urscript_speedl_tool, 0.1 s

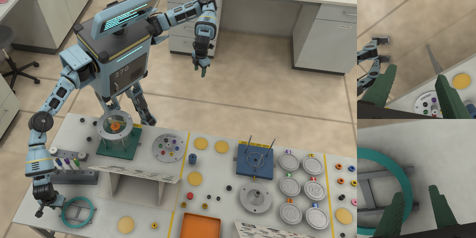R -604 1485 528, 0 100 -1, -100 0 9, 36. L 123 1222 1223, 0 100 -1, 54 -1 -84, 56. Base. Camera 1539, 0 81 59, 100 0 0

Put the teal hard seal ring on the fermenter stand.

speedl(in_tool([-0.003, -0.062, 0.083, 0.00, 0.00, 0.00]), a=5) # right
rq_move(173) # right
speedl(in_tool([0.000, 0.000, 0.000, 0.00, 0.00, 0.00]), a=5) # left
rq_move(125) # left
set_base([0.000, 0.000, 0.00])
